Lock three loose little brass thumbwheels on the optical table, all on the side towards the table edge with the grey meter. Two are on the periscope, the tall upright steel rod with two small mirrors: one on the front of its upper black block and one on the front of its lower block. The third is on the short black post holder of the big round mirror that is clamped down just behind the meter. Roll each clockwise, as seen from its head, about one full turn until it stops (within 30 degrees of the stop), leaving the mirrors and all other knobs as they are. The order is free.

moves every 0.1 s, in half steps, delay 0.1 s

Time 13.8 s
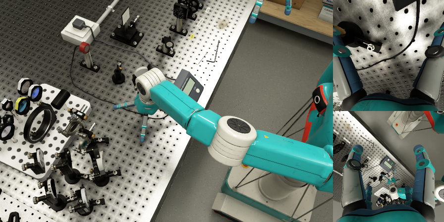C561 R569638411499600500456500410126t500427623i572500623m500572623r428500623e631616430 L493735379492599507599509490126t500604600i606500598m500396600r396500600e545666323

L497538484
L499538488i500500501
L499540490
L499542492
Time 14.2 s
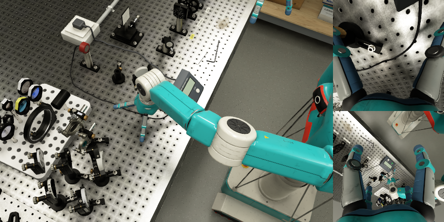C561 R569638411499600500456500410126t500427623i572500623m500572623r428500623e631616430 L493736380492599509599509491126t500604600i605500599m500396600r396500600e545667323

L501542492
L500544494
L500542494
hold
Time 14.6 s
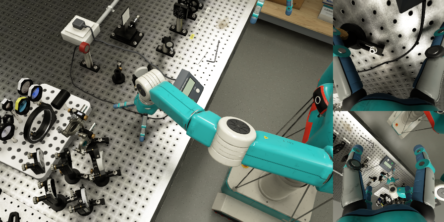C561 R569638410499600500456500410126t500427623i572500623m500572623r428500623e631616430 L492737381491599511599510491126t500604600i605500599m500396600r396500600e545668324

hold
L503538488
L505528492482498499500
L504516496488498499500
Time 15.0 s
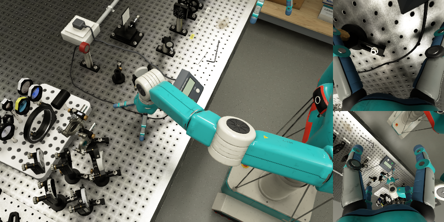C561 R569638410499600500456500410126t500427623i572500623m500572623r428500623e631616430 L492736381492599511599509491126t500604600i605500599m500396600r396500600e545668323

L506502498
L510490497488500499500i501500498
L513478483
L516470467
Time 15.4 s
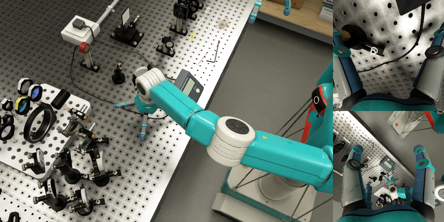C561 R568638411500600500456500410126t500427623i572500623m500572623r428500623e631616430 L493735380492599509599508491126t500604600i604500600m500396600r396500600e545665322

L517468461e503460462
L519470463i502500497
L523458459500500500500i502500497
L529442452
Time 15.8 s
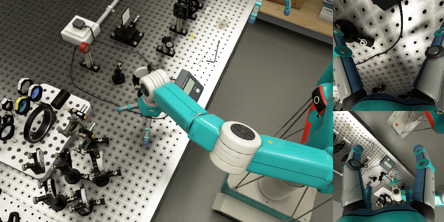C561 R568638411499600500456500410126t500427623i572500623m500572623r428500623e631616430 L497729372492599506599509491126t500604600i603500602m500396600r396500600e546656312

L531426456
L528422468
L523428484
L517438491
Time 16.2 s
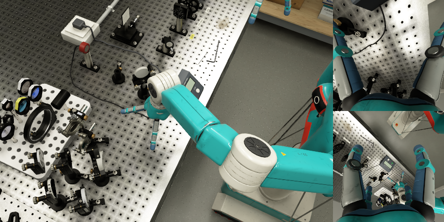C561 R568638411499600500456500410126t500427623i572500623m500572623r428500623e631616430 L502714364491599507599509491126t500604600i602500602m500396600r396500600e549647301

L510464497
L504486498
hold
hold
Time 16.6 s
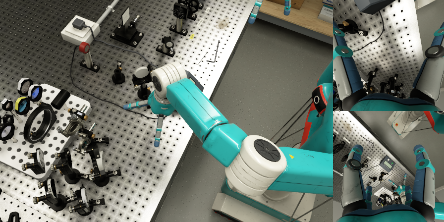C561 R568638411500600500456500410126t500427623i572500623m500572623r428500623e631616430 L504708363492599506599509491126t500604600i602500602m500396600r396500600e550645301

hold
hold
hold
hold
R502494498e495502508 L502494498
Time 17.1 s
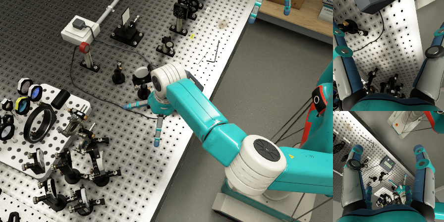C561 R568638411500600500456500410126t500427623i572500623m500572623r428500623e631616430 L504708363492599506599509491126t500604600i602500602m500396600r396500600e550645301

R502482498e484502523 L502482498e494502494
R502466498e476496530 L502466500e491500489
R502452500e481480517 L500454500e491492489
R502442500e492466493 L502444498e493486491
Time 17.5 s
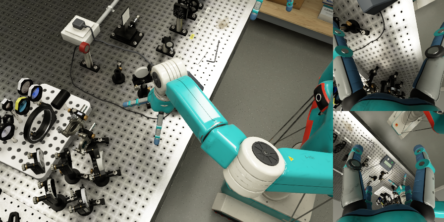C561 R568630411500600500456500410126t500427623i572500623m500572623r428500623e627614434 L504700363492599506599509491126t500604600i602500602m500396600r396500600e548644299

R504442498e501458482 L504444496e494482496
R504452496e503458490 L502452498e496478498
R502456498e502460496 L502458500e496478500
R500460500e500462500 L502460502e496478500
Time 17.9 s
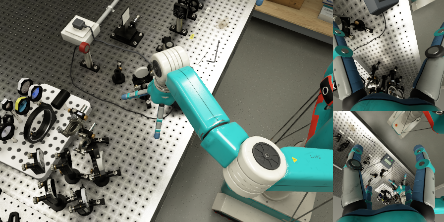C561 R568621411499600500456500410126t500427623i572500623m500572623r428500623e627605431 L504691363492599506599509491126t500604600i602500602m500396600r396500600e547639298

R500458500e500460498 L500458500e496478500
R502460498e498462504 L502460498e496482500
R502468498e501458516 L502470498e494486498
L502486500e494500500
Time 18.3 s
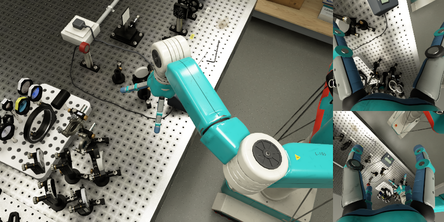C561 R568613410499600500456500410126t500427623i572500623m500572623r428500623e627596432 L504683363492599507599509491126t500604600i602500602m500396600r396500600e546635298

hold
hold
R502494498
hold
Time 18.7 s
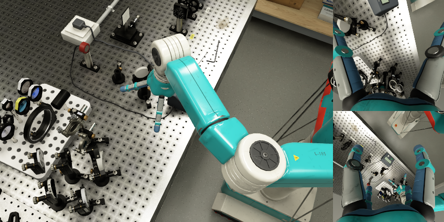C561 R568613411500600500456500410126t500427623i572500623m500572623r428500623e627595433 L504683363492599506599509491126t500604600i602500602m500396600r396500600e546636298

L502494498500498500500
L490490493504496504500
L477482486507492513500
L465476478511486519500
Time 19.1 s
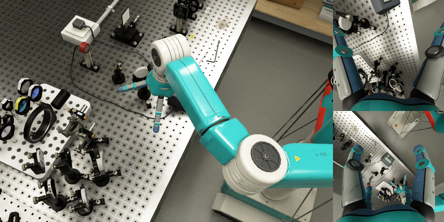C561 R568613411500600500456500410126t500427623i572500623m500572623r428500623e627595433 L500681362486599509599515496126t500604600i602500602m500396600r396500600e546635296

L458470475514484523500
L452470475516482525500
L448472472516482525500
L446472472514484525500
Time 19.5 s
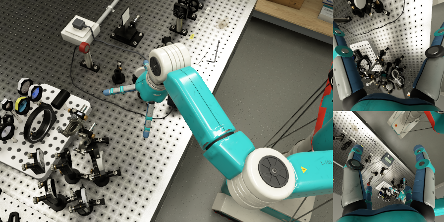C561 R568613411500600500456500410126t500427623i572500623m500572623r428500623e627595433 L490676357469594517595530510126t500604600i602500602m500396600r396500600e548634288

L446474472514484525500
L444476472514482525500
L442476472514482525500
L438478472516482525500
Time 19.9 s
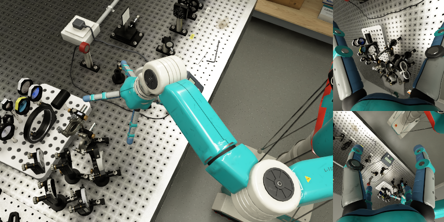C561 R568613411500600500456500410126t500427623i572500623m500572623r428500623e627595433 L476671351450584521586545526126t500604600i602500602m500396600r396500600e549635284

L436480472516482525500
L432482469514482525500
L430482471514484525500
L434486473512486523500
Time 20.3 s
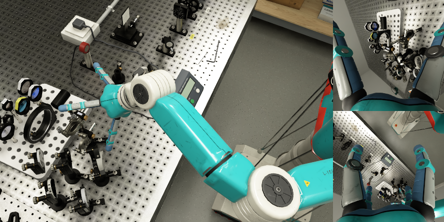C561 R568613411500600500456500410126t500427623i572500623m500572623r428500623e627595433 L461667345433571523572555542126t500604600i602500602m500396600r396500600e549637283

L443490478511488519500
L457492483509490515500
L469492488507492511500
L482494493
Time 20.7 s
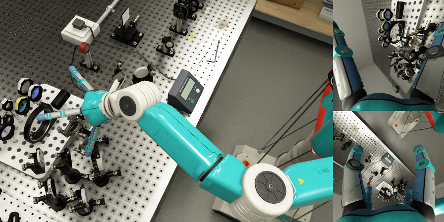C561 R568613411500600500456500410126t500427623i572500623m500572623r428500623e627595433 L450666341424561522562559552126t500604600i602500602m500396600r396500600e548640285

hold
L502498500500500502500
hold
L504496498
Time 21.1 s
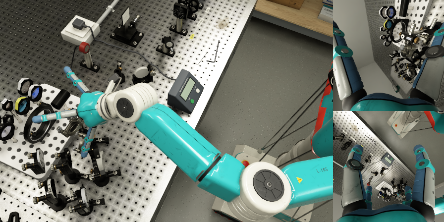C561 R568613411500600500456500410126t500427623i572500623m500572623r428500623e627595433 L449666341423560521561559552126t500604600i602500602m500396600r396500600e548640285

hold
L502496498
L493504489
L482512477
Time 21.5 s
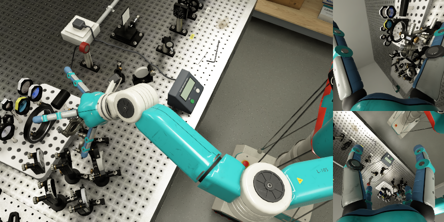C561 R568613411500600500456500410126t500427623i572500623m500572623r428500623e627595433 L448667340423560521561559552126t500604600i602500602m500396600r396500600e548640285

L470522470
L460528469
L461528481
L468522498
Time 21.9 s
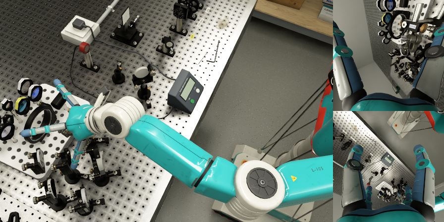C561 R568613411500600500456500410126t500427623i572500623m500572623r428500623e627595433 L440672335423560521561559552126t500604600i602500602m500396600r396500600e546645290

L476512506
L483504507
L487498507
L492496505
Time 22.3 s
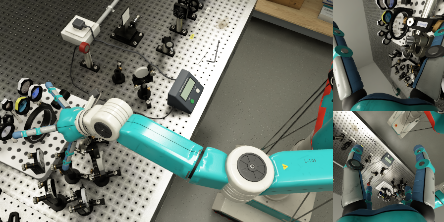C561 R568613411499600500456500410126t500427623i572500623m500572623r428500623e627595433 L436675337423560522561559552126t500605599i602500602m500396600r396500600e544647298

hold
hold
hold
L506492502
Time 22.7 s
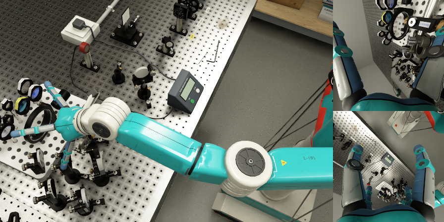C561 R568613411499600500456500410126t500427623i572500623m500572623r428500623e627595433 L436675337423561522562559552126t500605599i602500602m500396600r396500600e544647299

L510488505
L509484509
L505484514
L495488514
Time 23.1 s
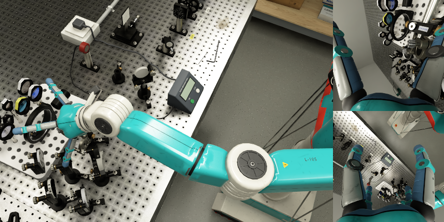C561 R568613411500600500456500410126t500427623i572500623m500572623r428500623e627595433 L437672339423560522561559552126t500604600i603500602m500396600r396500600e544646298

L489496507
L490502499
L495504492
L499502490
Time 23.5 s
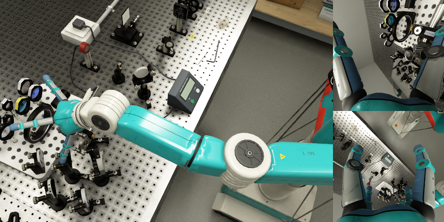C561 R568613411500600500456500410126t500427623i572500623m500572623r428500623e627595433 L435673340423560522561559552126t500605599i603500602m500396600r396500600e544646303

hold
hold
L497502492
L495504490
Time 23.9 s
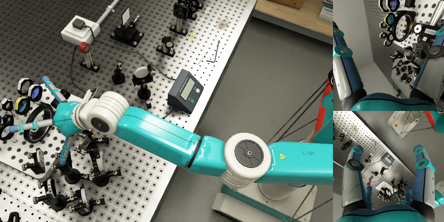C561 R568613411500600500456500410126t500427623i572500623m500572623r428500623e627595433 L434673339423560522561559553126t500605599i603500602m500396600r396500600e544647304

L497510492
L496516494
L496518496
L496520498496500502500
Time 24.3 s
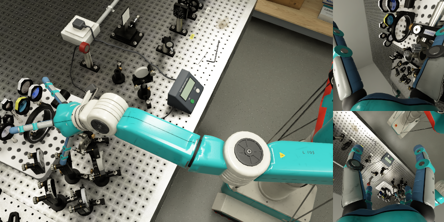C561 R568613411499600500456500410126t500427623i572500623m500572623r428500623e627595433 L435675340424561523562557554126t500605599i603500602m500396600r396500600e544648304

L496518500
L496518498
L496516498
hold
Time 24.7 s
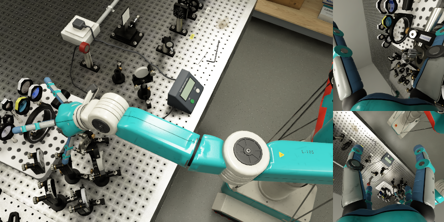C561 R568613411499600500456500410126t500427623i572500623m500572623r428500623e627595433 L435677341424561523562557554126t500605599i603500602m500396600r396500600e544648305

hold
hold
L500496500
L503488510
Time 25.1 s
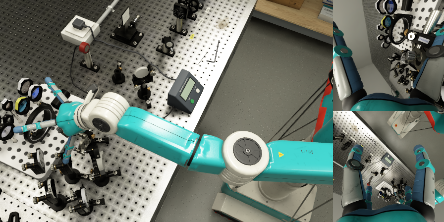C561 R568613411499600500456500410126t500427623i572500623m500572623r428500623e627595433 L435677341424561522562558553126t500605599i603500602m500396600r396500600e544648304

L504476504
L503470492
L501476486
L497488486
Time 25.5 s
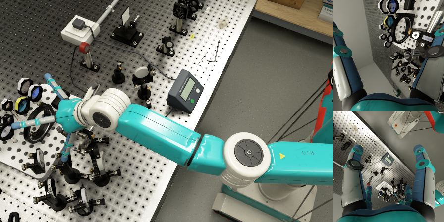C561 R568613411500600500456500410126t500427623i572500623m500572623r428500623e627595433 L435672341423560521561559553126t500604600i603500602m500396600r396500600e544646303

L493502485
L493510487
L497514492
L498520496
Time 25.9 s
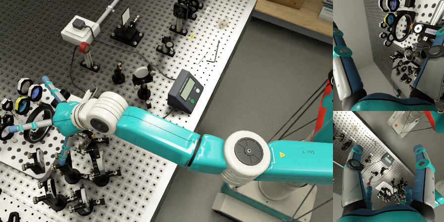C561 R568613411499600500456500410126t500427623i572500623m500572623r428500623e627595433 L434673339424560522562558553126t500605599i603500601m500396600r396500600e544647305

L498526500
L498526502
L496518498
hold
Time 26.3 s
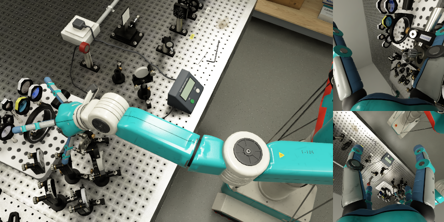C561 R569613411499600500456500410126t500427623i572500623m500572623r428500623e627595433 L435676341424561523562557554126t500605599i603500601m500396600r396500600e544648305

hold
hold
L500498502
L505488510
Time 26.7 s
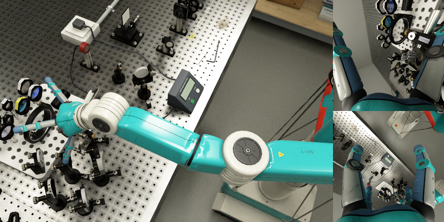C561 R568613411499600500456500410126t500427623i572500623m500572623r428500623e627595433 L435677342424561522562558553126t500605599i603500601m500396600r396500600e544648305

L504478504
L503470492
L499476486
L497488484
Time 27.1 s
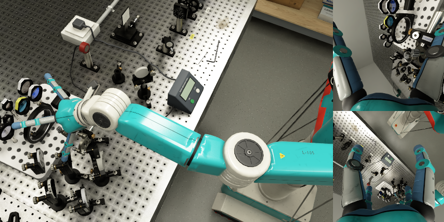C561 R568613411500600500456500410126t500427623i572500623m500572623r428500623e627595433 L435672341423560521561559553126t500604600i603500601m500396600r396500600e544646304

L495502486
L493512485
L498528500
L499542510
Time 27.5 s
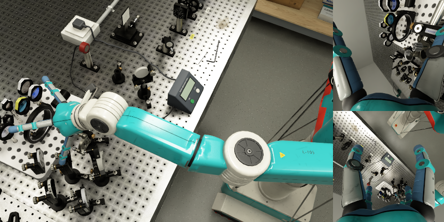C561 R569613411499600500456500410126t500427623i572500623m500572623r428500623e627595433 L435675340424561522562558553126t500605599i603500601m500396600r396500600e544647304

L497538508
hold
L495510492
hold
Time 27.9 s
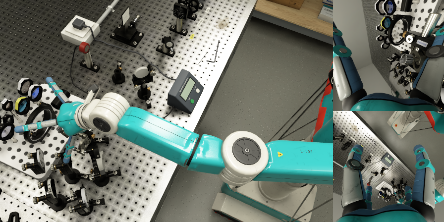C561 R569613411499600500456500410126t500427623i572500623m500572623r428500623e627595433 L435678342424561522562557554126t500605599i604500601m500396600r396500600e544649305

L495506492
L500498502
L505488510
L504472502
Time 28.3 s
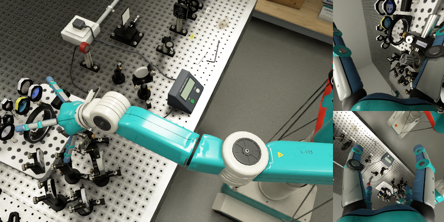C561 R568613411500600500456500410126t500427623i572500623m500572623r428500623e627595433 L436677343424561521562558553126t500605599i604500601m500396600r396500600e544648304

L501460486
L499468480
L497486482
L493502483
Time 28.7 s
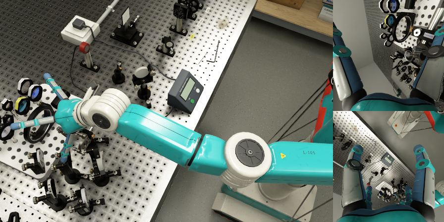C561 R568613411500600500456500410126t500427623i572500623m500572623r428500623e627595433 L435672340423560521561559553126t500604600i604500601m500396600r396500600e544646303

L493512487
L498528502
L499544512
L497538508
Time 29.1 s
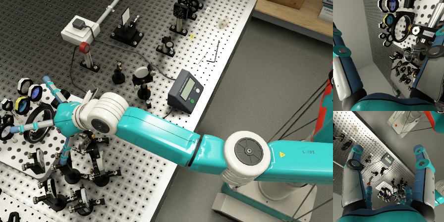C561 R569613411499600500456500410126t500427623i572500623m500572623r428500623e627595433 L435676341424561523562558553126t500605599i604500600m500396600r396500600e544648305

hold
hold
hold
L502498502
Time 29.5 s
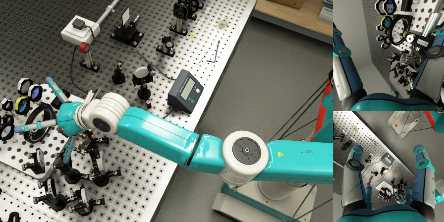C561 R568613411499600500456500410126t500427623i572500623m500572623r428500623e627595433 L435678342424561522562557554126t500605599i604500600m500396600r396500600e544649305

L505486508
L504470500
L501456484
L498458472
